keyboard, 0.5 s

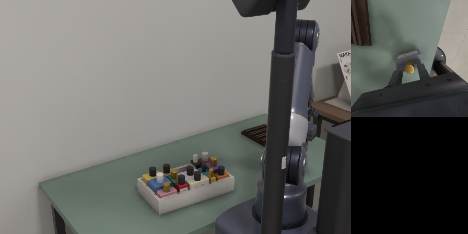R 429 834 1585, 0 100 0, 83 0 -56, 37. Base. Camera 899, -1 39 92, 100 2 0

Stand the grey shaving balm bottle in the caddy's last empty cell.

> x37
